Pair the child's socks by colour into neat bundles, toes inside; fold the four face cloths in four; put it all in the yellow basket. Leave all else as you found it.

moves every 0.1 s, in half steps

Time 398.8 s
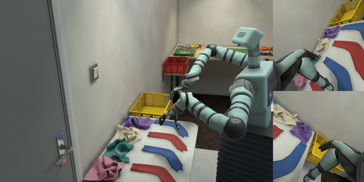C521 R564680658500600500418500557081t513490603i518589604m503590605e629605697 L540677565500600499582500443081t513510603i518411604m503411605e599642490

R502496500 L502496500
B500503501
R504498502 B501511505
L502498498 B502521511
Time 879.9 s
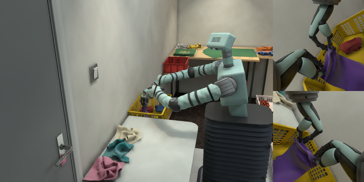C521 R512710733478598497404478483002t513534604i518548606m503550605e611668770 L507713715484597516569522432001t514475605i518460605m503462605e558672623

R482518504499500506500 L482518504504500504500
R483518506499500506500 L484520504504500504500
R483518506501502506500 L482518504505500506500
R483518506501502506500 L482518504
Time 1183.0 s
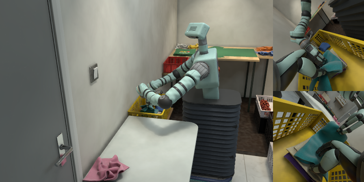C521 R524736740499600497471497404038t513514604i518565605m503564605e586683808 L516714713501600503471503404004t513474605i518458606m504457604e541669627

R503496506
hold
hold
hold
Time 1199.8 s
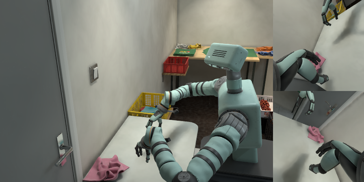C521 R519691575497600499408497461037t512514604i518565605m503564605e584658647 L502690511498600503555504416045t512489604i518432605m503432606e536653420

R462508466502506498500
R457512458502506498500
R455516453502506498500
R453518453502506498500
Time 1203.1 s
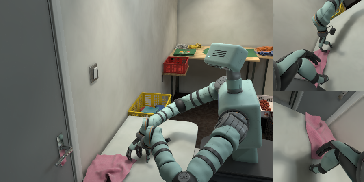C521 R493721556506600502406507467038t512514604i517565606m504565605e563671616 L502690511498600503555504416045t512489604i518432605m503432606e536653420

R532502533502492498500e518494538
R534502533500492498500
R534502533500492498500
R536502532500492496500i501499500
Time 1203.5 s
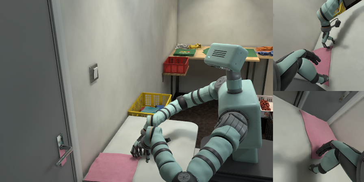C521 R499721562506600503408507461038t512514604i517565606m504565605e568670625 L502690511498600503555504416045t512489604i518432605m503432606e536653420

R537502530500494496500m500499500
R537502530502494498500
R537502530502492498500
R535502526500492498500
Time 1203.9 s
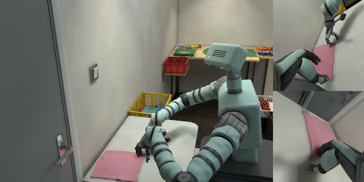C521 R507721568506600504410507456037t512514604i518564606m504564605e574670632 L502690511498600503555504416045t512489604i518432605m503432606e536653420

R533502523500494498500i500499499
R528502519
R522502514500498498500
R513502509500498498500i499499500m499500500
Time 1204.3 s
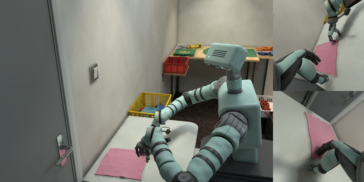C521 R512721572506600503412507453037t512514604i518564605m504564605e579669637 L502690511498600503555504416045t512489604i518432605m503432606e536653420

hold
hold
Ri500500501
R504500504
R511500507m500500501
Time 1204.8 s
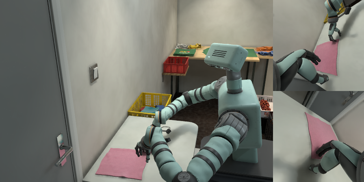C521 R513721572506600503412507453037t512514604i517564606m503564605e579669637 L502690511498600503555504416045t512489604i518432605m503432606e536653420

R519502512
R530502515m501500501
R536502518
R543502522
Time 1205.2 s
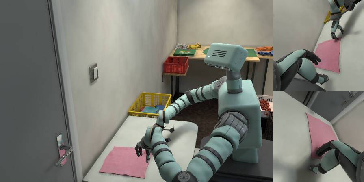C521 R519721575506600503412507453037t512514604i518564606m504564606e583669641 L502690511498600503555504416045t512489604i518432605m503432606e536653420

R545502523
R547502525
R547502525
R547502525
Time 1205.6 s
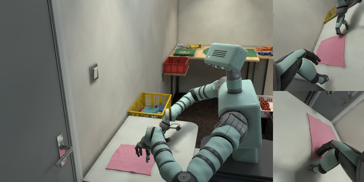C521 R528721580506600503412507453037t512514604i518564606m504564606e592667646 L502690511498600503555504416045t512489604i518432605m503432606e536653420

R547502525m500500499
R547502525i500499499
R545502523
R543502522
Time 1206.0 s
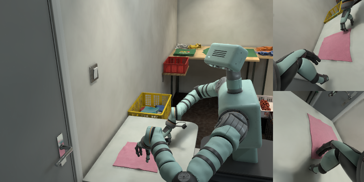C521 R538721585506600503412507453037t512514604i518564605m504564605e601665651 L502690511498600503555504416045t512489604i518432605m503432606e536654420

R538500520m500500501
R532500517
R523500512
R515502506i500500501
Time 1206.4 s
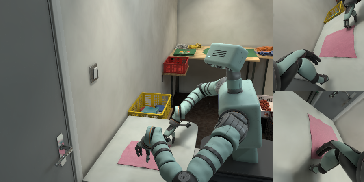C521 R543721588506600503412507453037t512514604i518564605m504564605e607662654 L502690511498600503555504416045t512489604i518432605m503432606e536654420

hold
Rm500499501
hold
R504500502t500501500i500499500m500499500 L502498502t500497500i500503500m500503499
R502494502502502500500 L509504511500494500500i500502500m500501499
R502488500500506500500m500499500 L516512520500488500500t501490499i500506500m500503499
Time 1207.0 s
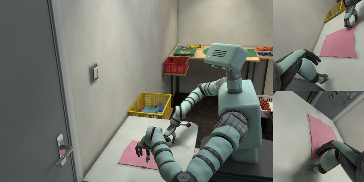C521 R543721588506600504412507454036t513515604i518564606m504564605e607662654 L503690512498600503556504417041t512488604i518434605m503434605e536655420

R500480498498510502500 L521520528500482500500t500497500i500503500m500503500
R500476498498512502500 L526524533500478500500t500494499i500504500
R498482496498518502500 L528528537500476500500t500502500i500500501m500501500
R495488494500524504500 L528530537500478500500
